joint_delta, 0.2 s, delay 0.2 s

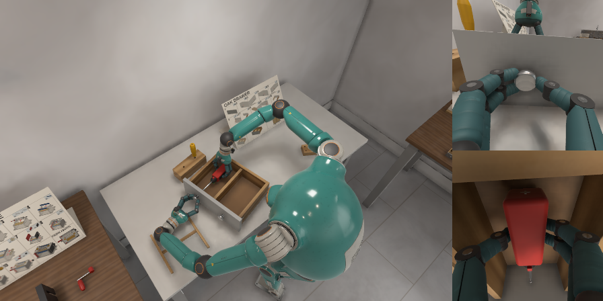R joints 103 44 -95 89 -78 56 62, 511 -30 63, 0 26 -97, -100 1 0, 35, tips 0 -26 144, 12 26 146, -12 26 146. L joints 46 42 -25 54 140 -86 -14, 510 184 67, -1 -100 -3, -100 1 1, 20, tips 0 18 143, 12 -20 145, -12 -18 145. Torso joints 451. Base. Camera -53 614 1403, 38 -46 -80, -79 -61 -2

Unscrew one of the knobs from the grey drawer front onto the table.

R502495503500502496501486t500543475i500464484m500465485 L501495498507499506502485t500468482i500528487m500526488 B500500500
